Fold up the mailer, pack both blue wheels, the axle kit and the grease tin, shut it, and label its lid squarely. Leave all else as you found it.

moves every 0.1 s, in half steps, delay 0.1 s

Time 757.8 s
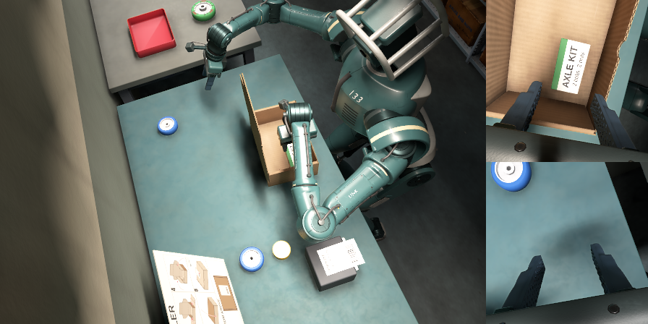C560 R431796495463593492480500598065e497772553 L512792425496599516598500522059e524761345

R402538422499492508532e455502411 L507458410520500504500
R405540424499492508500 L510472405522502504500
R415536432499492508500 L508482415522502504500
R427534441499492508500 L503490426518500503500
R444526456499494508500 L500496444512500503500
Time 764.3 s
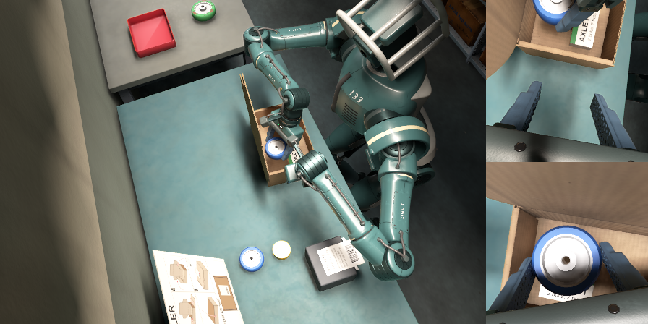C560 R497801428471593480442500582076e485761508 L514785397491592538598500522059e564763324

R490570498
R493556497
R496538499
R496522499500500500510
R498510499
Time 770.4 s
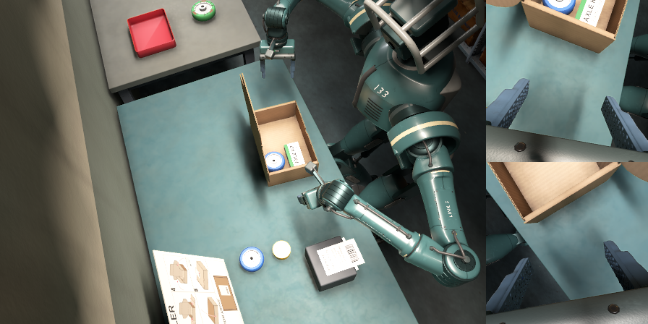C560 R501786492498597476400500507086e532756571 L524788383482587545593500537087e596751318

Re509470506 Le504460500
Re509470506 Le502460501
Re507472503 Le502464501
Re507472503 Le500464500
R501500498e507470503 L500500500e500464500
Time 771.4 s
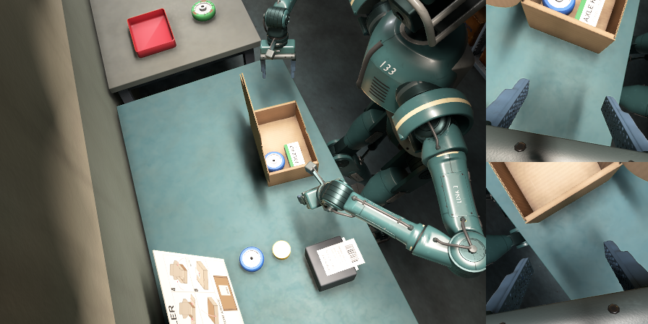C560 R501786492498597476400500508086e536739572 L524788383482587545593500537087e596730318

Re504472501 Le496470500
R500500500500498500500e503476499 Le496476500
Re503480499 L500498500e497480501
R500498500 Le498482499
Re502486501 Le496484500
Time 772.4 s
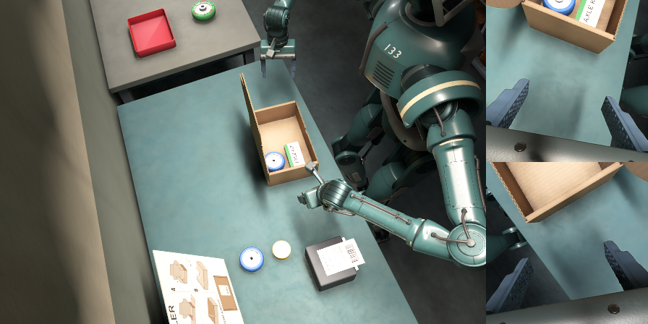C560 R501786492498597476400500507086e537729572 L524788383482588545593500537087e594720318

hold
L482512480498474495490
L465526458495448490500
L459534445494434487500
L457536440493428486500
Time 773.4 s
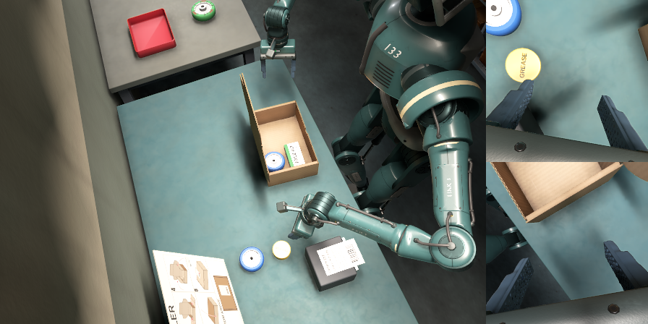C560 R501786492498597476400500507086e537729572 L508801362472595514531495595077e586727319

L468530451494438489500
L476522463495454491500
L485514477496472494500
L494504489497486497500
L497500497
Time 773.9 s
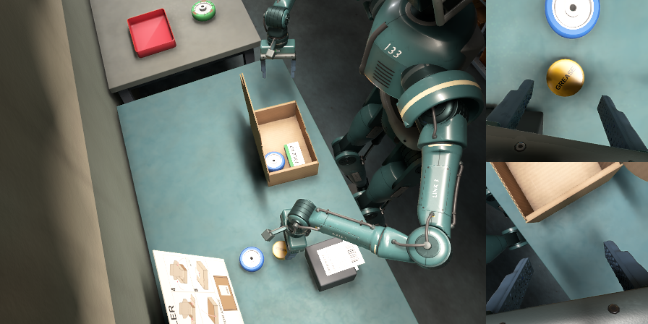C560 R501786492498597476400500507086e537729572 L500808351479598497482499598077e577733322

hold
hold
L497524501
L495546502
L493554502
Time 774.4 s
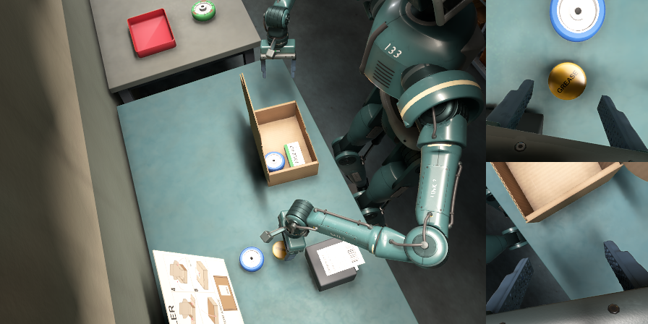C560 R501786492498597476400500507086e537729572 L500812350479598496481500598077e576735323

L490550498500500500489
L492538499
L494520500
L498508499
hold
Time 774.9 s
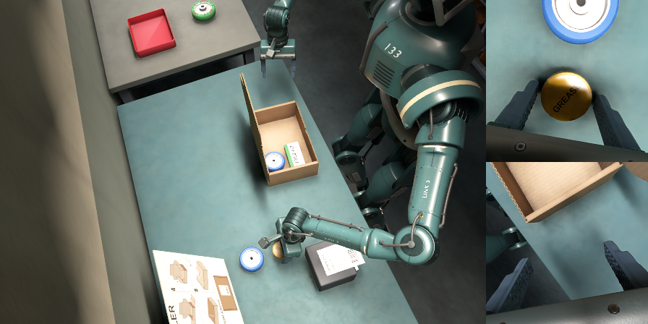C560 R501786492498597476400500507086e537729572 L498821350480598496481500598066e573739325

hold
L500500500500500500486
hold
hold
hold
hold
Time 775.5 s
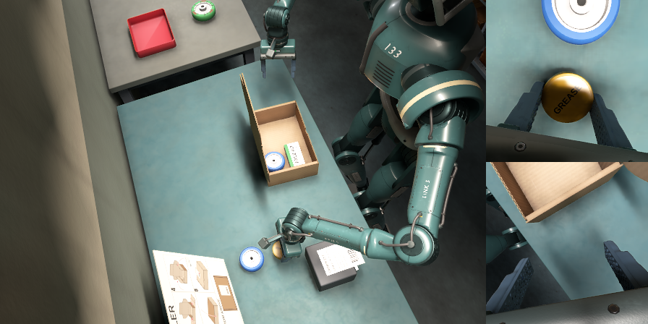C560 R501786492498597476400500507086e537729572 L498822350480598496481500598055e573739326

hold
L502472501
L504446506
L515436534500506500500
L527438569501514498500
L532438592500516496500e490488498
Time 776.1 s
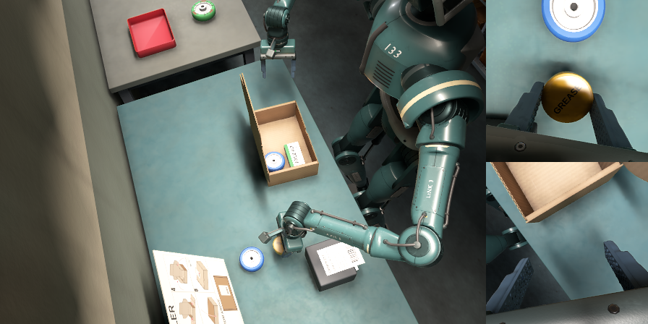C560 R501786492498597476400500507086e537729572 L499812353479598496482500598054e575736324

L532440605500518496500e474494505
L529448612500518496500e460506514
L527454618500518496500e445516526
L522464625500518496500
L516472629500518496500
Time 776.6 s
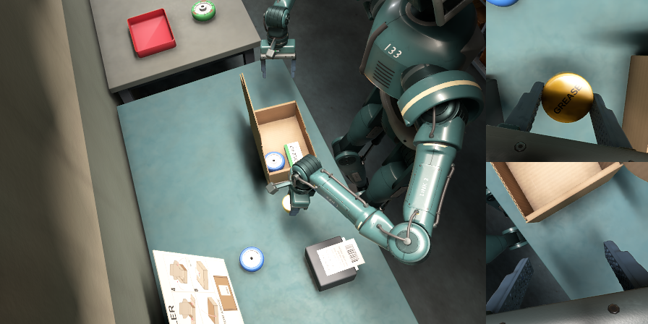C560 R501786492498597476400500507086e537729572 L507797382482598499499501600054e567736326

L509480628501518496500
L505486629501516496500
L501494627500516496500e413526590
L496498630500516496500e417522601
L492504630501514498500e428518607
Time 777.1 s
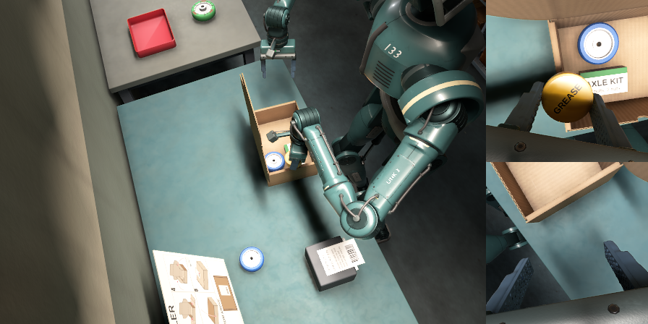C560 R501786492498597476400500507086e537729572 L510792417486599501515501599054e544745346

L492510630501514498500
L488510618501514498500
L487510603501512498500
L490510575503508499500
L494508547503506499500
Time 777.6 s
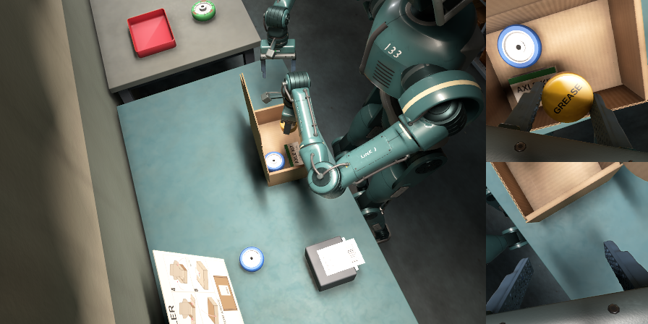C560 R501786492498597476400500507086e537729572 L508795450489599502527501596054e529749375

L496504520
hold
hold
hold
hold
L499530502
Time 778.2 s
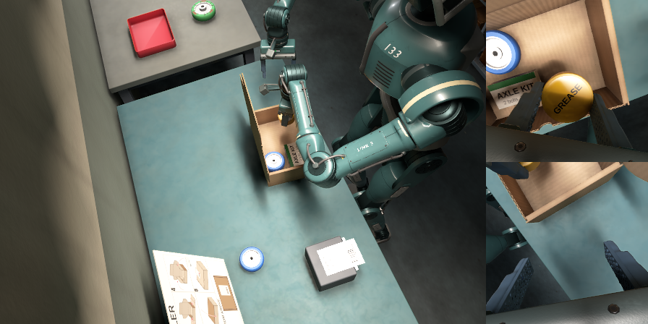C560 R501786492498597476400500507086e537729572 L507796456490599504530499595054e528749381

L500562504
L500580506
L498582506e513526510
L499572504e511520511
L499554504
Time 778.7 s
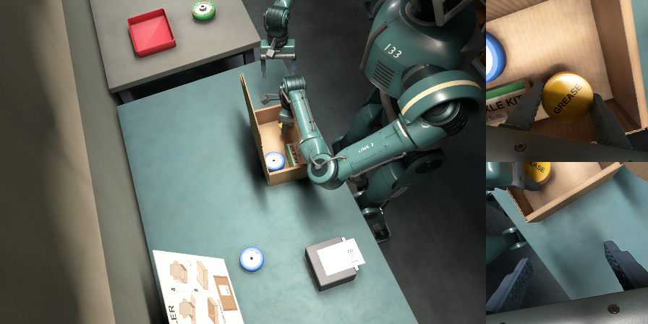C560 R501786492498597476400500507086e537729572 L507812457490599503530500595054e531755383

L500538504
L499522502500500500511
L502512501
L500504500
hold
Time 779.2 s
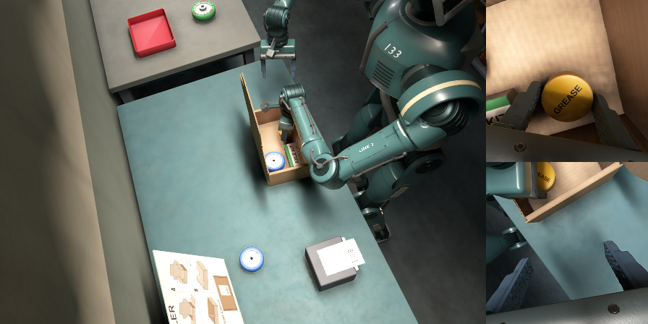C560 R501786492498597476400500507086e537729572 L506821458490599503530500595065e533758384

hold
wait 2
L501474498
L501446496
L503420493
L501404486500498500531
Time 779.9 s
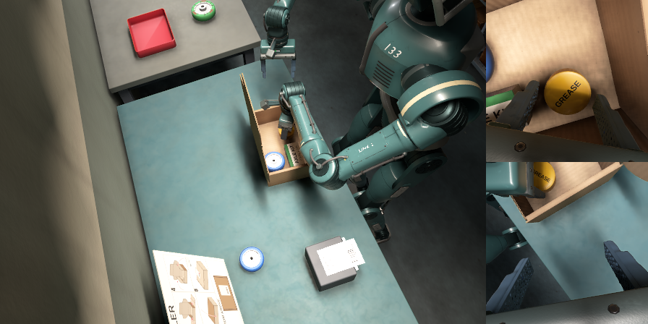C560 R501786492498597476400500507086e537729572 L507815458490599504530500595065e532756383

L505406465499496502500e484460466
L508414441499494502500
L509442411499490502500
L511464386499486502500
L512480371499484502500
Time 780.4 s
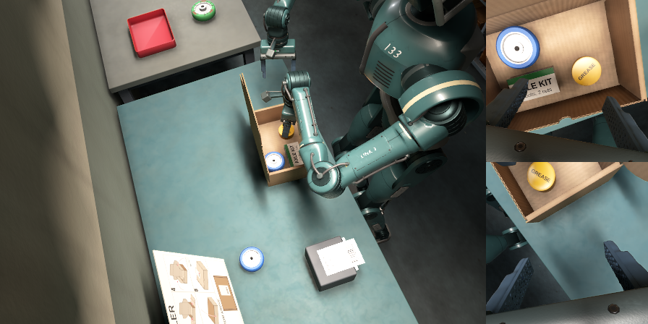C560 R501786492498597476400500507086e537729572 L508792445488599503525500597094e530748370

L512486365499482502500
L508492366499482504500
L503496366499480504500e583466397
L496500363499480504500
L489504364499478504500
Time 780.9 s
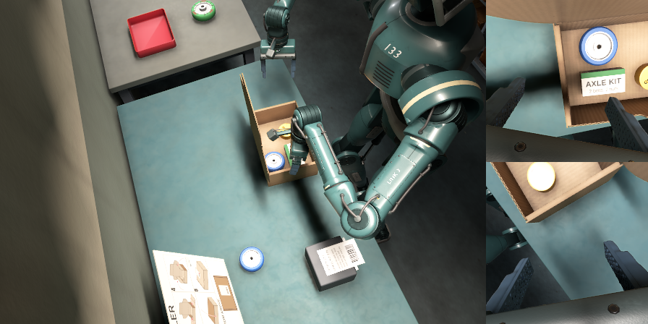C560 R501786492498597476400500507086e537729572 L510788409484599501509501600096e548742340

L479512369500476506500
L470520370499476508500
L457528375499476508500
L443536383499476508500
R500500500 L430544393499476508500
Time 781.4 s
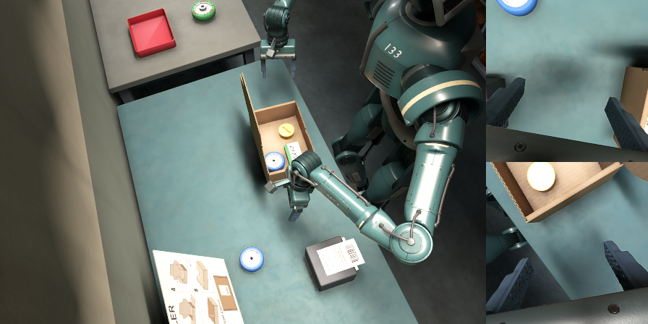C560 R501786492498597476400500507086e537729572 L503792373479598496487501599096e570734325

L422550405499478508500e484506507
L418550418499480508500e468514515
L422546435500482506500
L442536458499488504500
L462524476499492504500
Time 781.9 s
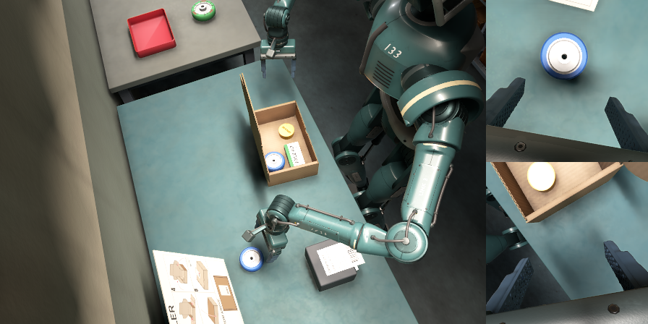C560 R501786492498597476400500507086e537729572 L483805348474596491467500595096e566737327

L480510492
hold
hold
L499500502
L498504499
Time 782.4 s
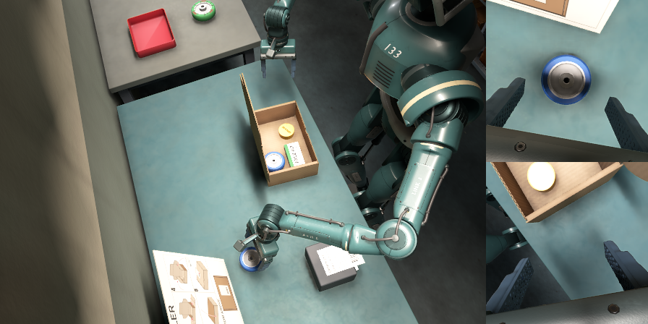C560 R501786492498597476400500507086e537729572 L478808345472596490464500593096e563739329

L494524498
L491544496
L488554497
L487548495500500500489
L491534496
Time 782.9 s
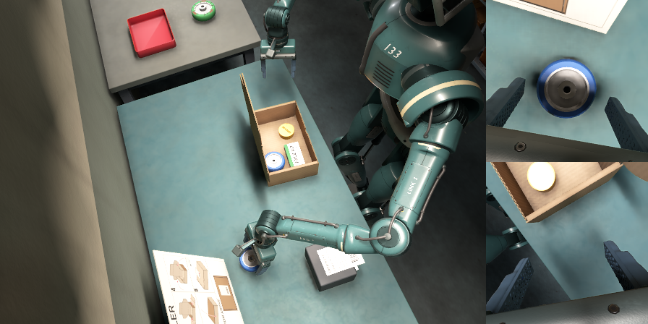C560 R501786492498597476400500507086e537729572 L476818344473596490464500593096e561742332

L494522498
hold
hold
hold
L500500500500500500485
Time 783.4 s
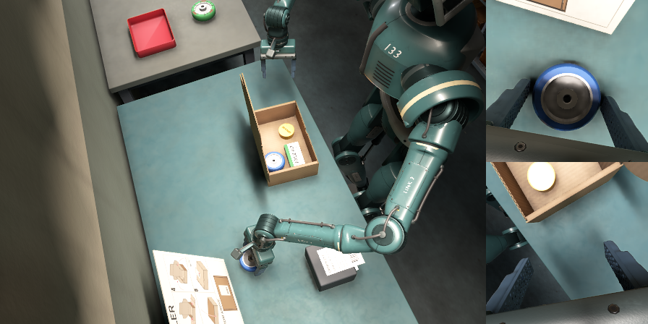C560 R501786492498597476400500507086e537729572 L475822343473596490464500593085e559745334

hold
hold
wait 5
L497500501
hold
hold
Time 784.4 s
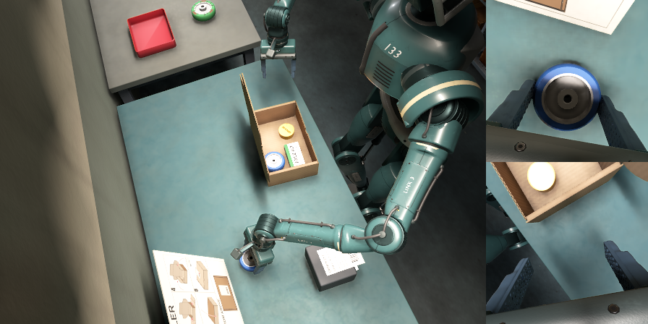C560 R501786492498597476400500507086e537729572 L475822344473596490464500593075e559745334

hold
L502474501
L509448506
L537442527500506500500
L567450554501514498500
L584450570501518496500e547468467
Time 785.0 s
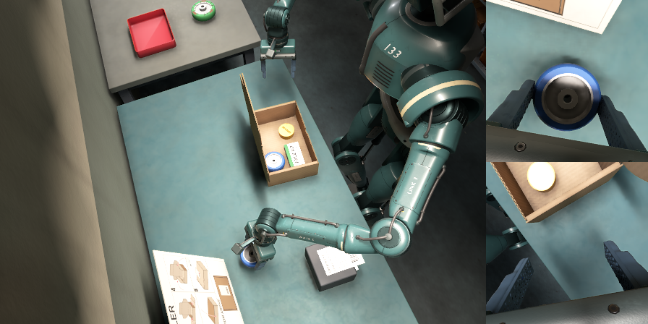C560 R501786492498597476400500507086e537729572 L478813346472596490466500594075e562741331

L587450579501520496500e541468473
L585450589501520496500
L580450598500520496500
L566454606500520496500
L554458614501520496500
